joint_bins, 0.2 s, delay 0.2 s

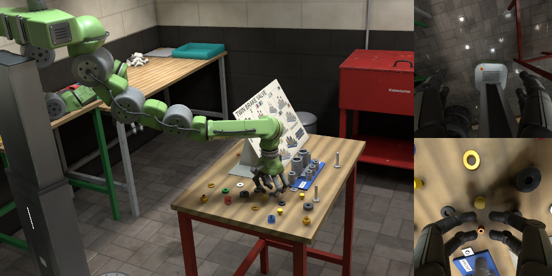R joints 48 34 21 34 146 107 11, 450 -614 12, 0 0 -100, 6 100 0, 19, tips 19 -17 131, 18 17 130, -18 18 130, -18 -18 131. L joints -16 -49 87 74 120 147 -134, 371 115 127, 0 0 -100, 0 -100 0, 126, tips 18 74 147, 18 -74 147, -18 -74 147, -18 74 147. Torso joints 791. Base. Camera -654 -1503 882, 62 67 -41, 71 -70 -9

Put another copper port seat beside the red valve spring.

119 80 163 159 112 155 108 34 128 128 128 128 128 128 128 128 128 128 128 128 128 128 128 128 128 128 128 255 128 128 128 128 128 128 128 128 128 128 128 128 128 128 128 128
